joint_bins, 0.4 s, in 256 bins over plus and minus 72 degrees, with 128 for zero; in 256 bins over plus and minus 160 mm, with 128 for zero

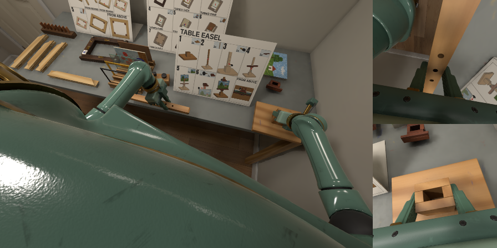R joints 29 22 -39 71 33 -52 34, 578 -204 868, 62 12 -77, 21 -98 1, 58. L joints 0 24 2 97 80 -108 -40, 359 297 866, 9 -37 -93, 97 23 0, 29. Torso joints 467. Base. Head 30 66. Camera 82 29 1481, 35 20 -92, 50 -87 0

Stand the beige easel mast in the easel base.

113 130 129 151 119 119 138 112 128 128 128 128 128 128 128 45 128 128 128 128 128 128
